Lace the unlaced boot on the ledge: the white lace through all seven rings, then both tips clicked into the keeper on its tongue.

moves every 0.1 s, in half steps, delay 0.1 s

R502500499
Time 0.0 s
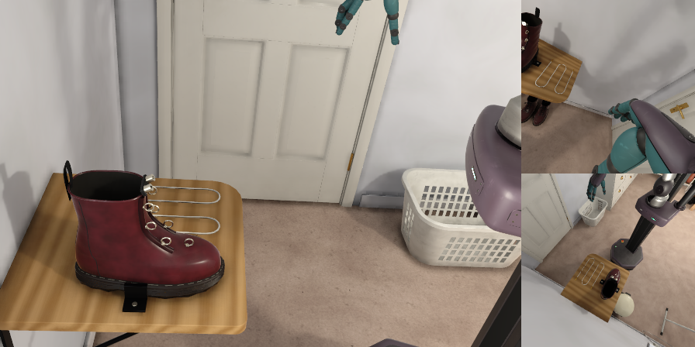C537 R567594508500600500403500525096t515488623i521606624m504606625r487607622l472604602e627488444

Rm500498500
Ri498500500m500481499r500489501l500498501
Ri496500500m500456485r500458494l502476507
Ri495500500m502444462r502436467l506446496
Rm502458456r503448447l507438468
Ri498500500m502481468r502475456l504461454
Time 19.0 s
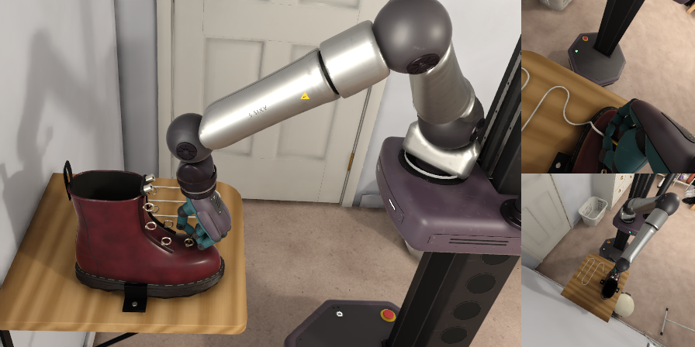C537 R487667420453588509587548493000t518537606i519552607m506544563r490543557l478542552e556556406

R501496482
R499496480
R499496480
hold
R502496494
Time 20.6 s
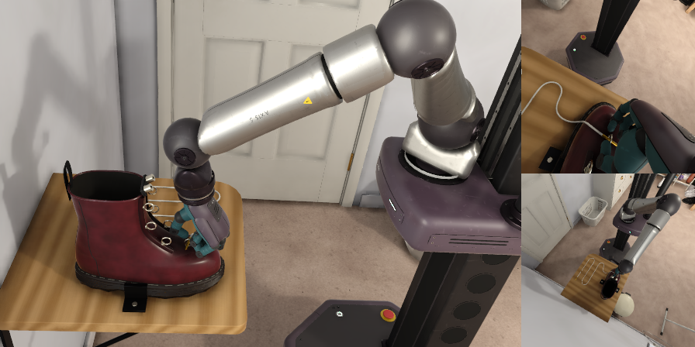C537 R486667415453588509587548493008t518530606i518562607m506544568r490541560l478540554e557557405

Rm500501504r500500502l501499504
R502496502r500500502l500500502
R504496502r500500502l500500502
Rr500500502e498496506
Rt500501500r500500502
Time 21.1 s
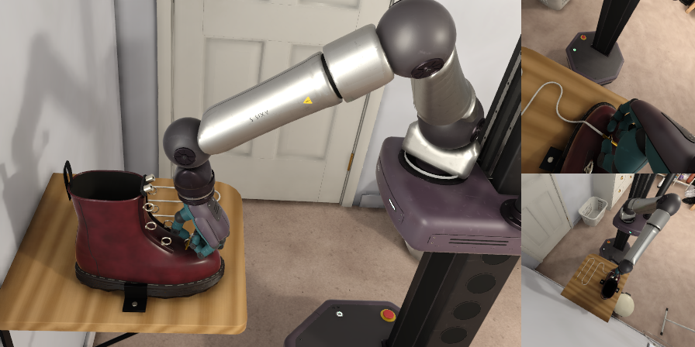C537 R486666415453588509587548493005t517532606i518562608m506544574r490540563l478539559e557557405

R506488502r500500502
R516472499498502500500
R520466497492514503500
R518470497482532505500
R512482499472550508500
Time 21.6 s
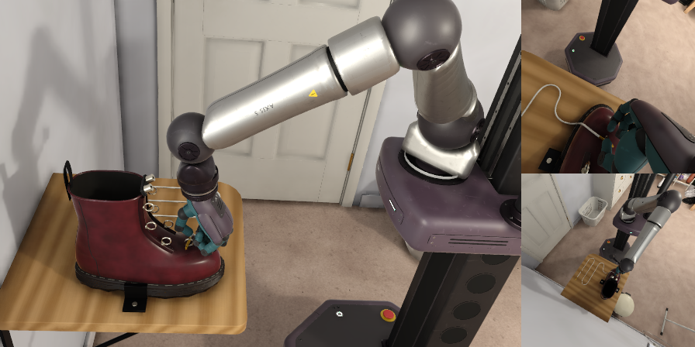C537 R488663415453588509587548491005t517533606i518562608m506544574r490540566l478539560e559554406

R506492498464566508500
R504496498461576511500
R504498498461582511500
R504496498463586512500
R504498496465588514500
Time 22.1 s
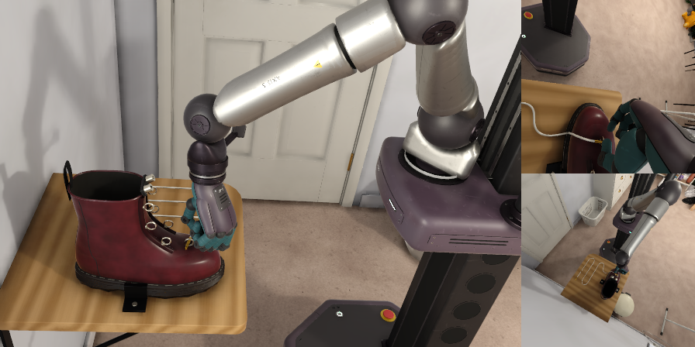C537 R489661414451587511570546446005t517533606i518562608m506544574r490540566l478539560e561548413

R504498496467588516500
R502500496469588518500
R502500496471588520500
R502500496473588522500
R504500496473586522500
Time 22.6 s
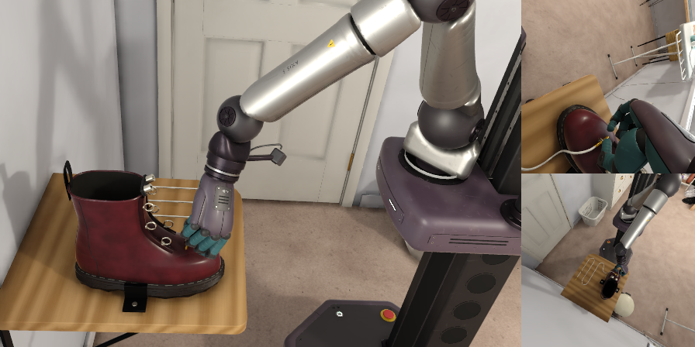C537 R489661413451585521519534408005t517533606i518562608m506544574r490540566l478539560e565542418

R506502498473582522500e536502468
R506504500473578522500e549524421
R504504500469578524500
R498502500466578526500e564562380
R496500502458578529500
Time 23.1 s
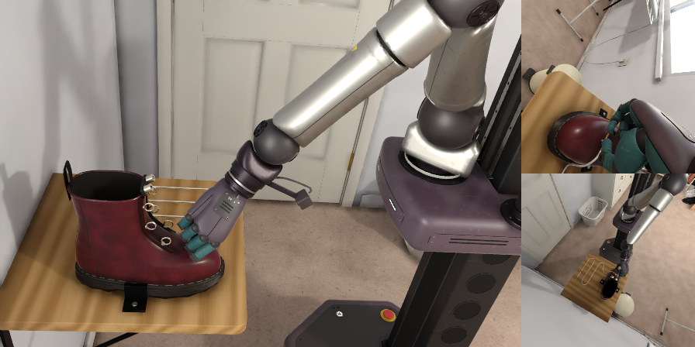C537 R490662412455583532462515409005t517533606i518562608m506544574r490540566l478539560e572543410

R494500502452576529500
R496500502446572530500
R496502504442570528500
R496504506439564524500
R496504506439560520500
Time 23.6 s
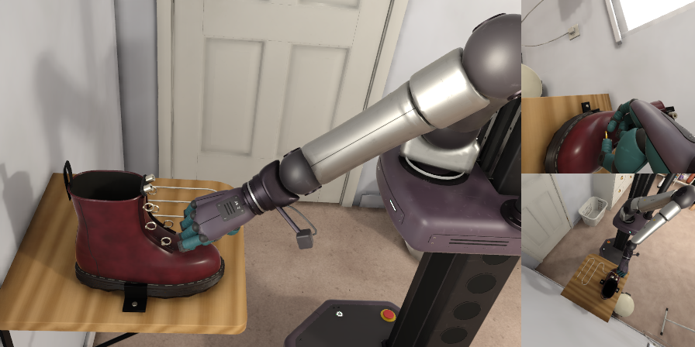C537 R489663412456585528422479441005t517533606i518562608m506544574r490540566l478539560e583557391

R498504506445550516500
R500502504455540511500
R500502504460532507500
R500502504464528504500
R500502504466528502500
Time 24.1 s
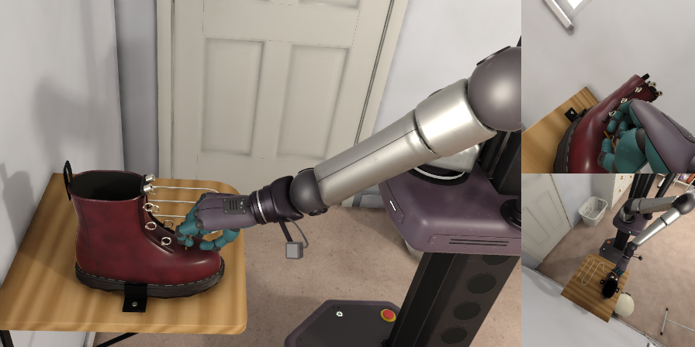C537 R489664412454588511412456481005t517533606i518562608m506544574r490540566l478539560e584563386

R500502504470524502500
R500500502478516501500
R500500502
hold
hold
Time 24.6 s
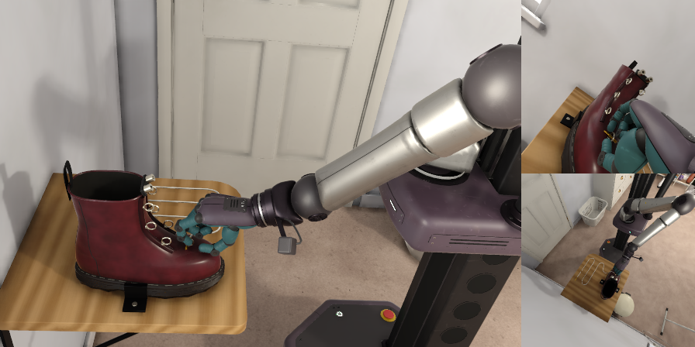C537 R488665412453588502412453502005t517533606i518562608m506544574r490540566l478539560e582562387

hold
R492498507492508501500t500499500
R485500509486514501500
R481506509484516501500e484512497
R480512505486512501500e482518493
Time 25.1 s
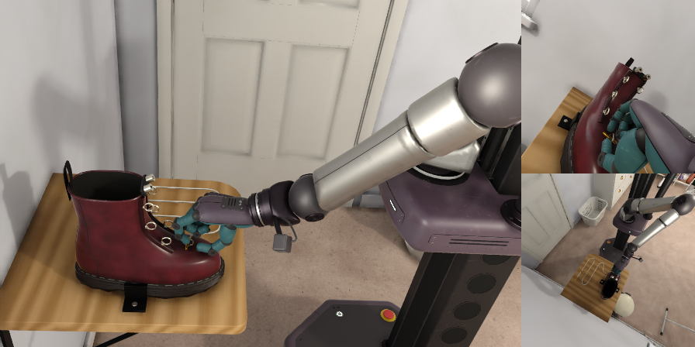C537 R487665412453588499412453509005t517532606i518562608m506544574r490540566l478539560e581562387

R486512505
hold
hold
hold
R504498500
R506496498
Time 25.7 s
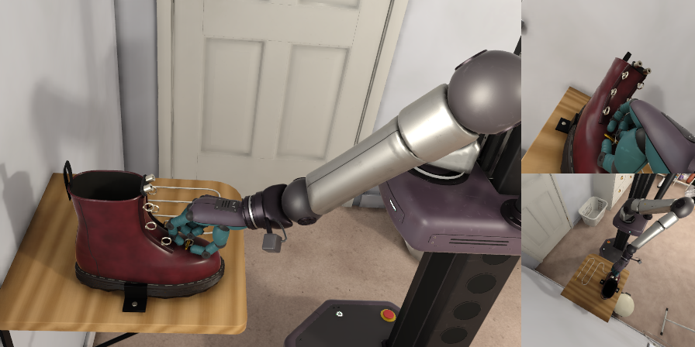C537 R485667413453588497412454515005t517532606i518562608m506544574r490540566l478539560e578564386

hold
R504496498
hold
hold
hold
Rt500505500i500495500
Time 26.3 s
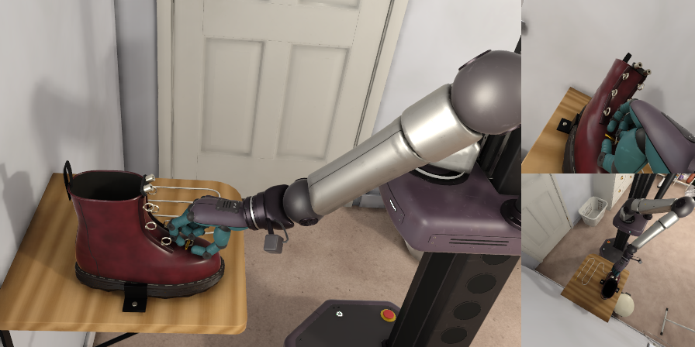C537 R485667412453588497413454515005t517532606i518562608m506544574r490540566l478539560e579564386

hold
Ri500494500
Ri501494500
Rt500501500i501494499
Rt500501500
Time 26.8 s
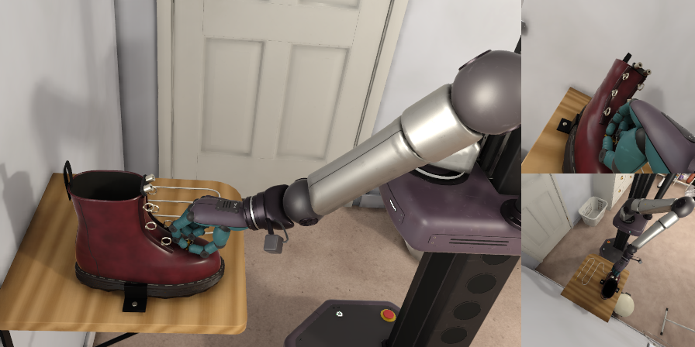C537 R485667412453588497413454515000t517537606i519555609m506544574r490540566l478539560e580564386

Rt500502500
Rt500500499
R502498502500498500500t501502497i501496497m500500497r500500497l501500498
R502498498506492500500
R502498494512488497500t501504498i501495497m500500497r500500497l501501497
